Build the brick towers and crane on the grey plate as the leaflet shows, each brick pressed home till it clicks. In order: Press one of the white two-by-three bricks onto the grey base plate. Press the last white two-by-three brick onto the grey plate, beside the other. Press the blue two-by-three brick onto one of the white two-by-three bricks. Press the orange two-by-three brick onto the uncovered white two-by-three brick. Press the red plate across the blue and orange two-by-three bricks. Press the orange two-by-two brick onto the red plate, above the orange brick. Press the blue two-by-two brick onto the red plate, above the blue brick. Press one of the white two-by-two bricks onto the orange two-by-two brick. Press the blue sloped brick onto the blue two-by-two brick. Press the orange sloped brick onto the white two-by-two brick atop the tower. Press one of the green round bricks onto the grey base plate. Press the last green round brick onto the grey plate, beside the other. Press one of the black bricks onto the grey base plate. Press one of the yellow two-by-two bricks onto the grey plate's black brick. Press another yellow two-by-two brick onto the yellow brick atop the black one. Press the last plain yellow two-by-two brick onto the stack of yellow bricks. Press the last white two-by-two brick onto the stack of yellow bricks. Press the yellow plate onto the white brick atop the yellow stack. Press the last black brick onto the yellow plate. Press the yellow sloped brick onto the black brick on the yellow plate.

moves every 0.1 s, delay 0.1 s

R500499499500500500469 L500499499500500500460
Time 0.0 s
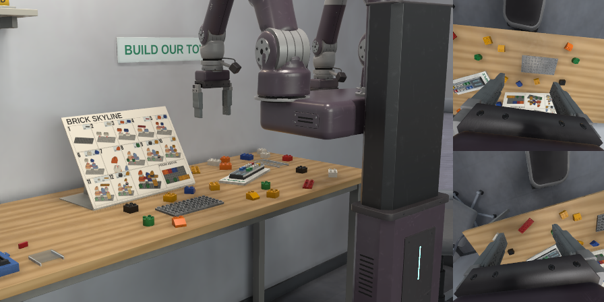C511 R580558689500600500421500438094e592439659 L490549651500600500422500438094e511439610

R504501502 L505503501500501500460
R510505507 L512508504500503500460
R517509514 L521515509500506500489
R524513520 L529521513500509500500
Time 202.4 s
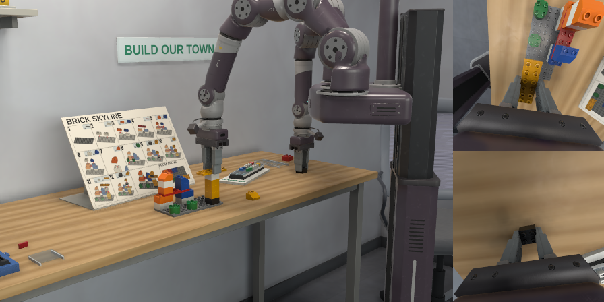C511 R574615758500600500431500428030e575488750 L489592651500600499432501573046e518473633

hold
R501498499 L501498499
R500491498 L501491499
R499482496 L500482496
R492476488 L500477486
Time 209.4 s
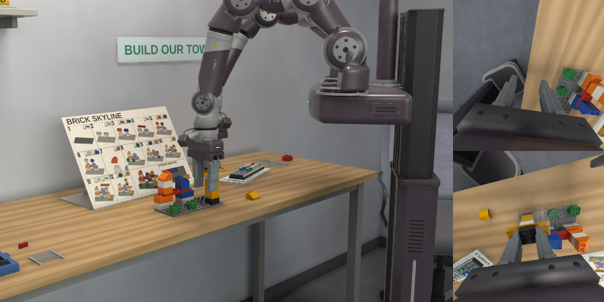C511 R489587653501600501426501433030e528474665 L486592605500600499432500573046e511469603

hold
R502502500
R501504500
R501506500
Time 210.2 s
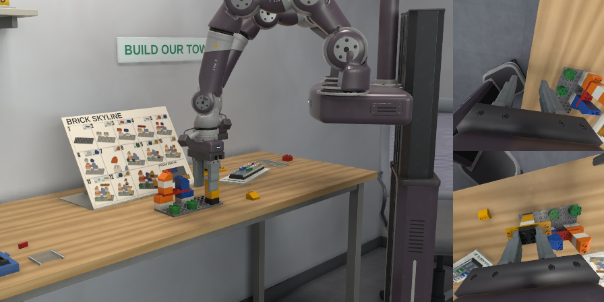C511 R489588654501600500426501433030e527475665 L486592605500600499432500573046e511469603

R501501501499500500500
hold
R501500500
hold
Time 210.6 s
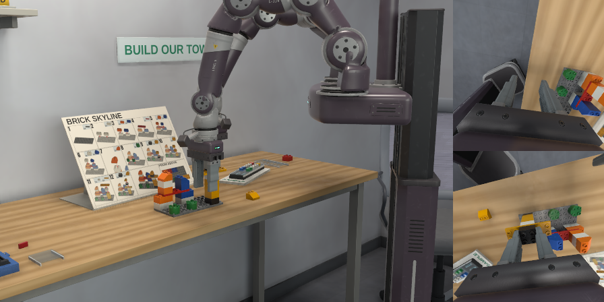C511 R489588654501600500426501433030e527474666 L486593605500600499432500573046e511469603

hold
R501500500500500500516
hold
R501500500
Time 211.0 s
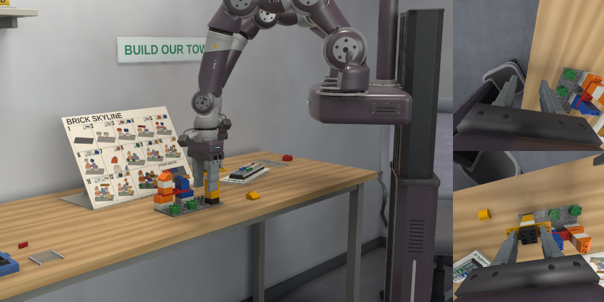C511 R489588654501600500426501433046e527474665 L486592605500600499432500573046e511469603

hold
R501498501
R501490501
R503482501
R515481507
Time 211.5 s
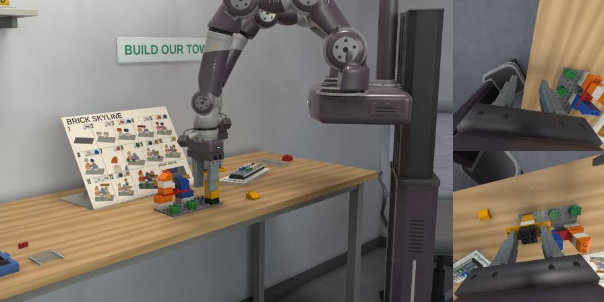C511 R489587654501600500426501433046e528473666 L486592605500600499432500573046e511469603

R529485514500499500500
R540490520
R546496524
R547506524500499500500
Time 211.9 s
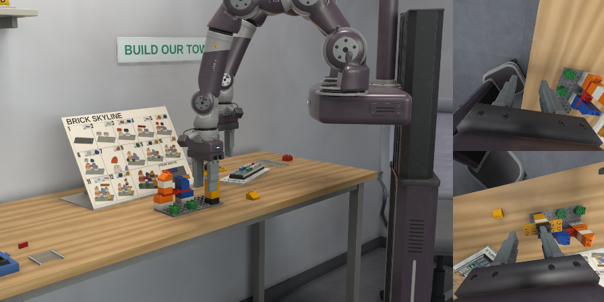C511 R497581657500600500427500432046e534463669 L486592605500600499432500573046e511469603

R543517522
R534529517501499500500
R523538512
R513538507
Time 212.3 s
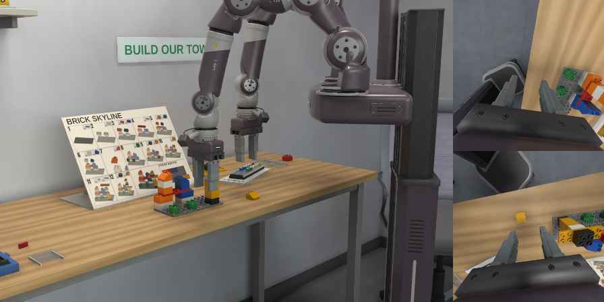C511 R518588667500600500428500431046e537463672 L486592605500600499432500573046e511469603

R506533503
R503524501500499500500e497524499 Le499500500
R502516500
R501507500
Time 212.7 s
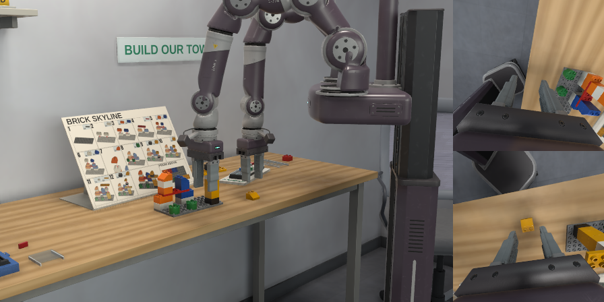C511 R521602669501600500428500430046e533476671 L486592605500600499432500573046e511469603

hold
R501500501
hold
R501501500
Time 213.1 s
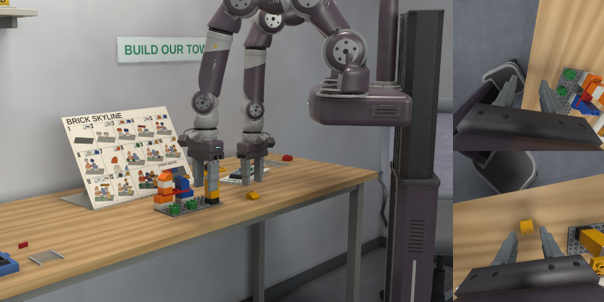C511 R521604669500600500428500430046e533478671 L486592605500600499432500573046e511469603

R501506501
R502511503
R502515503
R501517502
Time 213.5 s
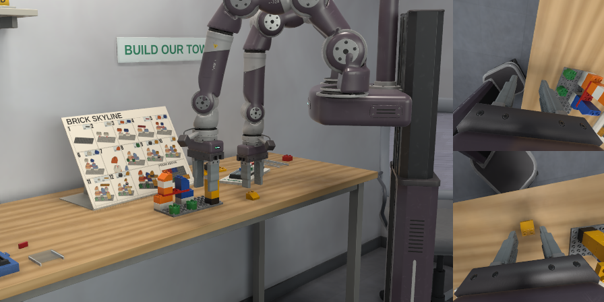C511 R521607669500600500428500430046e532481671 L486592605500600499432500573046e511469603

R501516501
R501512500
R501509500
R501507500
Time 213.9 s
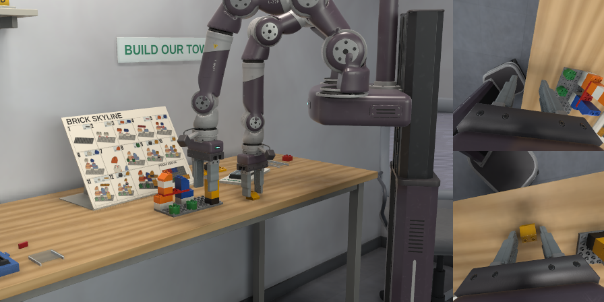C511 R521614670501600500428500430046e530488671 L486592605500600499432500573046e511469603

hold
hold
R501499501500500501460
R501499501500500500460
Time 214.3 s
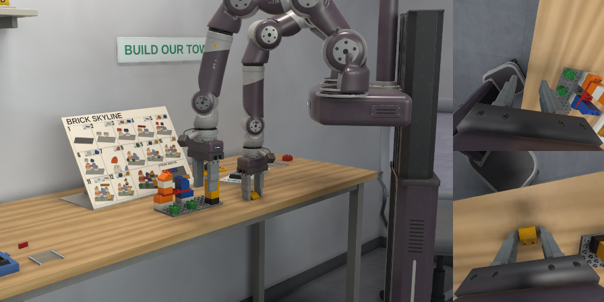C511 R521616670500600500428500430046e530490671 L486592605500600499432500573046e511469603

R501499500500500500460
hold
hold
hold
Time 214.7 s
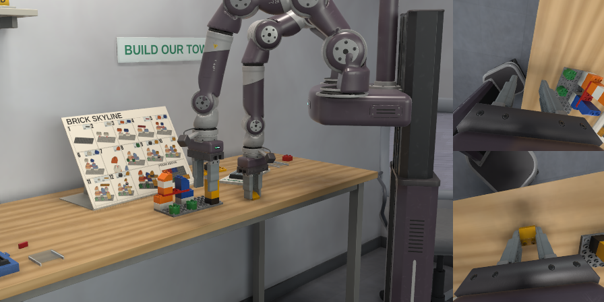C511 R521616670500600500428500430031e530490671 L486592605500600499432500573046e511469603

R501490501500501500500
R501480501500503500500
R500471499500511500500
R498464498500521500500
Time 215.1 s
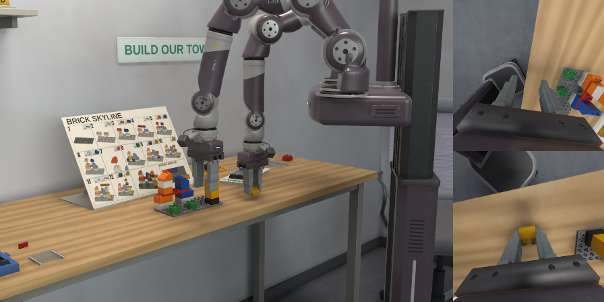C511 R521610670500600500425500433031e531485671 L486592605500600499432500573046e511469603

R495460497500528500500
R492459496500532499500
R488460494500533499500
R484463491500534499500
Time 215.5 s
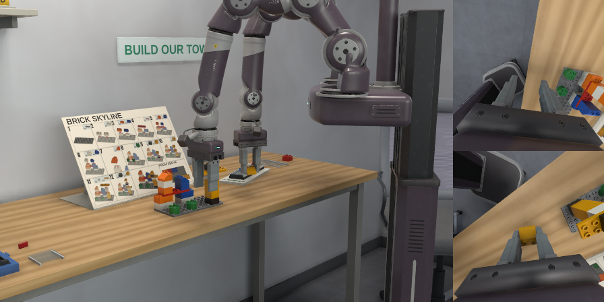C511 R518593668500600500404500471031e532470671 L486592605500600499432500573046e511469603

R480468489500534500500
R476472487500534500500
R471479485500534500500
R468484483500533500500
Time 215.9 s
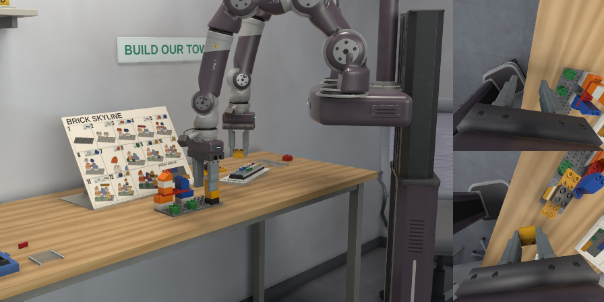C511 R508580663500600500402500522031e536459671 L486592605500600499432500573046e511469603

R467489482500531500500
R468494483500528500500
R473500486499524501500
R478505489499519501500
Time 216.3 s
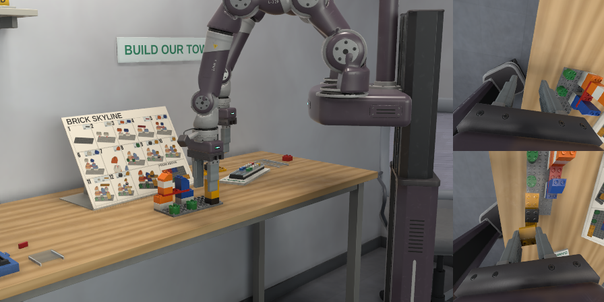C511 R494576656501600501422500562031e532461668 L486592605500600499432500573046e511469603

R488510494500512501500
R497512498500506501500
R501508500
hold
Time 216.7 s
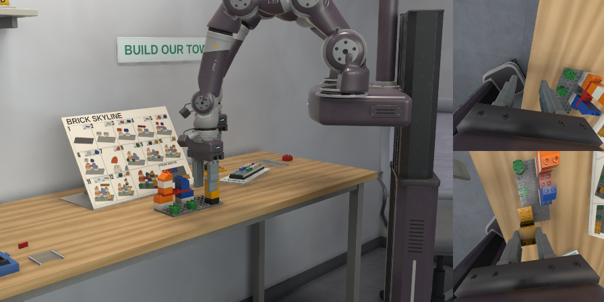C511 R489581654500600500433500574031e529467666 L486592605500600499432500573046e511469603

hold
hold
R500502500
R499504499
R500503500
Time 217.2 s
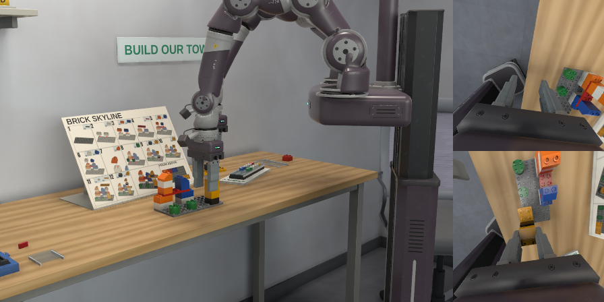C511 R489582654500600500433500574031e528468666 L486592605500600499432500573046e511469603

R502502501
R503502502
R503503502
R502503501
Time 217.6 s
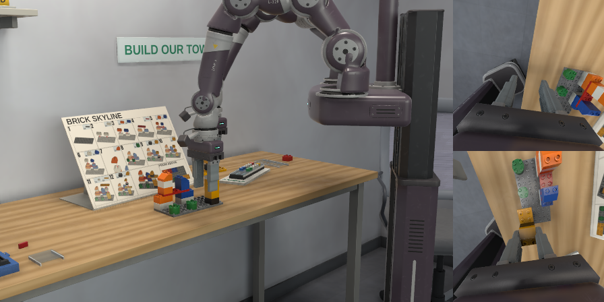C511 R489583654500600500433500574031e528469665 L486592605500600499432500573046e511469603

R501505500
R501507500
R501509500
R501511500
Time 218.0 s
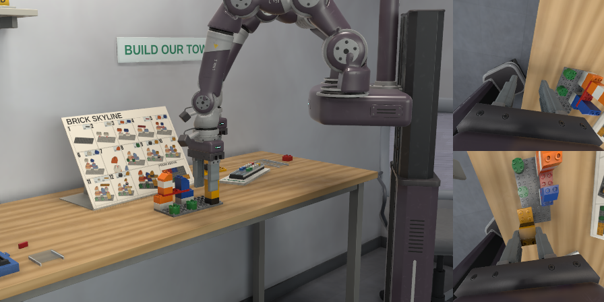C511 R489583654500600500433500574031e528470665 L486592605500600499432500573046e511469603

R501512501
R501509501
R502505501
R502504501
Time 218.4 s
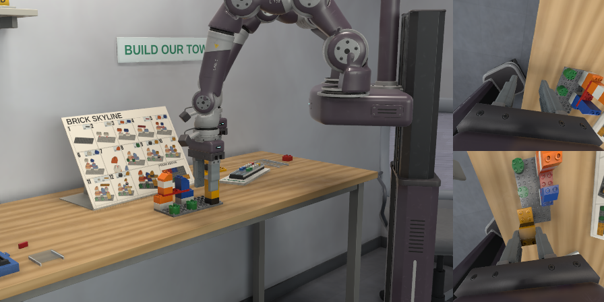C511 R489583654500600500433500574031e527470666 L487592605500600499432500573046e511469603

hold
hold
R502502500
R502500500
hold
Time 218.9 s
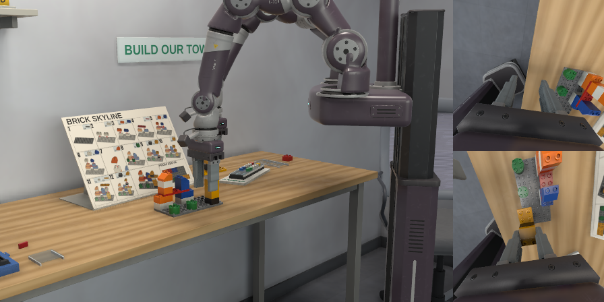C511 R489583654500600500433500574031e528470666 L486592605500600499432500573046e511469603

R503500500
R501500500
R499500501
R500500502
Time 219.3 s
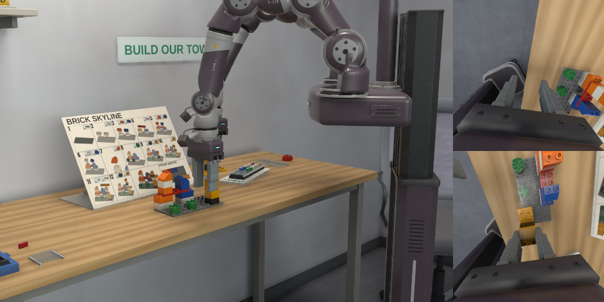C511 R489583654500600500433500574031e528469665 L486592605500600499432500573046e511469603

R503500502
R503500501
R502500499
R501502499
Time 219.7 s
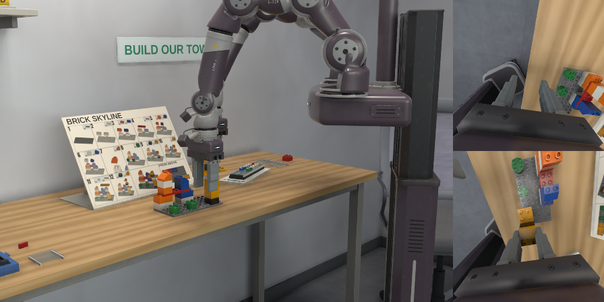C511 R489584654500600500433500574031e528469666 L486592605500600499432500573046e511469603

R501504500
R501506501
R501508501
R501508501
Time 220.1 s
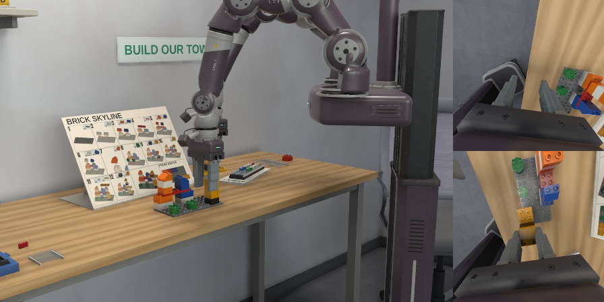C511 R489584654500600500433500574031e528470665 L486592605500600499432500573046e511469603

R501509501
R501505501
R501502501
R501501501
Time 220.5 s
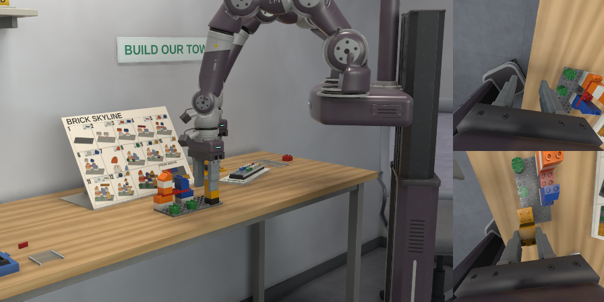C511 R489584654500600500433500574031e527471665 L486592605500600499432500573046e511469603

hold
hold
hold
R501499501
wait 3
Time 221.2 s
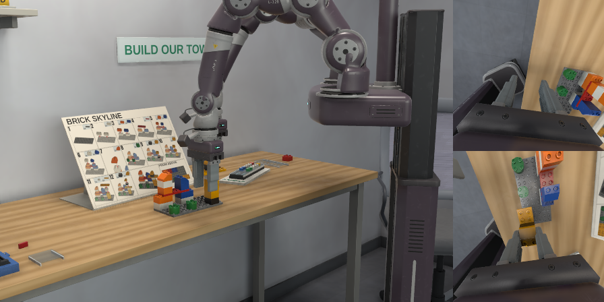C511 R489584654500600500433500574031e528470666 L486592605500600499432500573046e511469603

R501499500500500500516
hold
hold
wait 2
R502494501
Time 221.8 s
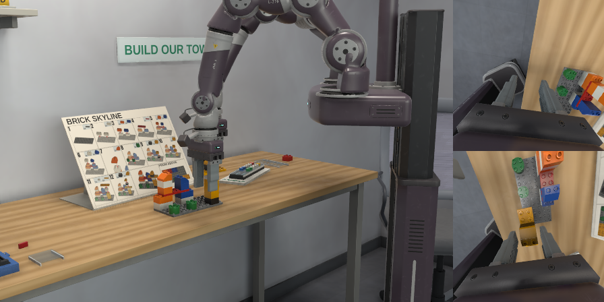C511 R489584654500600500433500574047e528470665 L486592605500600499432500573046e511469603

R502486501
R501481509
R500480520
R500482533
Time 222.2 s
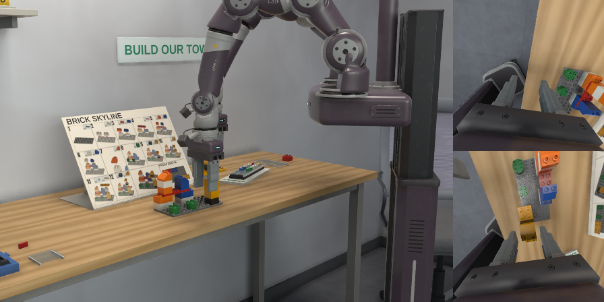C511 R489579655500600500433500574047e529466667 L486592605500600499432500573046e511469603

R500486542
R499489545
R499490543
R500492537
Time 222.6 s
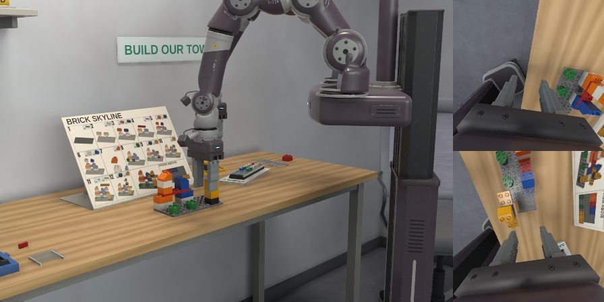C511 R489573672500600499433500574047e530460677 L486592605500600499432500573046e511469603

R500493530
R500494523
R500495516
R501497509
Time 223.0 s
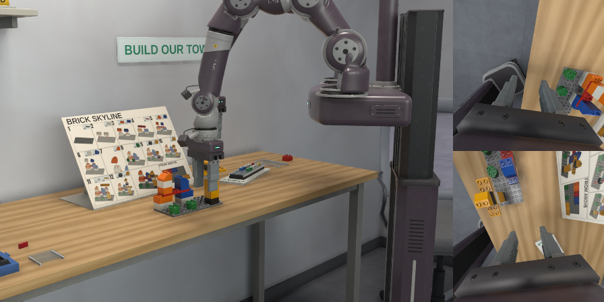C511 R488570685500600499433500574047e531458685 L486592605500600499432500573046e511469603

R501499503
hold
hold
hold
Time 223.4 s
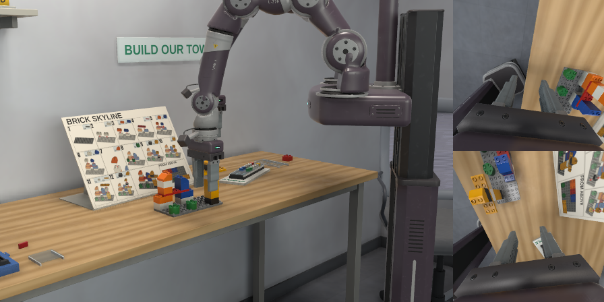C511 R488570687500600500433500574047e531457687 L486592605500600499432500573046e511469603

hold
hold
hold
hold
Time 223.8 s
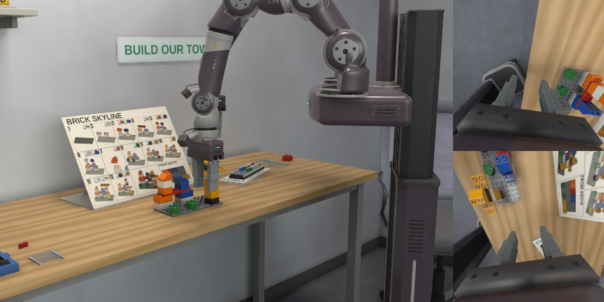C511 R488570687500600500433500574047e531457687 L486592605500600499432500573046e511469603

hold
hold
hold
hold
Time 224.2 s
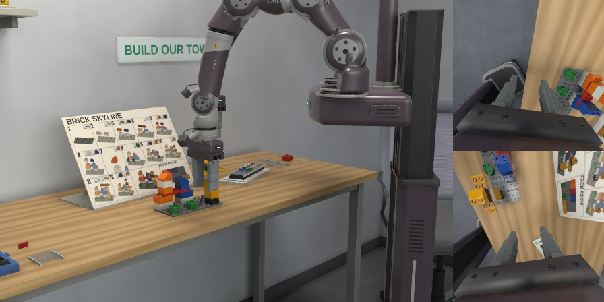C511 R488570687500600500433500574047e531457687 L486592605500600499432500573046e511469603

done
